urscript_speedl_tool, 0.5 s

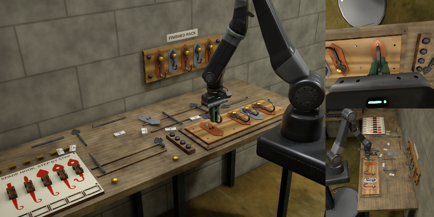R 189 686 1306, 0 100 0, -84 0 -54, 9. Base. Camera 1572, -2 43 90, 100 5 0

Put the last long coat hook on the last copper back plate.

speedl(in_tool([0.000, -0.008, 0.043, 0.00, 0.00, 0.02]), a=5)
rq_move(254)
set_base([0.000, 0.000, 0.000])
